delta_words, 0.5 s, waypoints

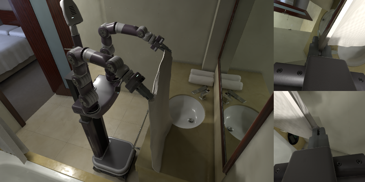R 39 532 570, 71 54 -46, 44 -84 -30, 3. L 194 546 1030, 80 53 -29, -57 82 -8, 7. Camera 2094, -3 65 76, 100 4 0

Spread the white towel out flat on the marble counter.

R up 48 tipaway 0 close 1 L right 1 up 46 away 1 tipaway 0 close 7
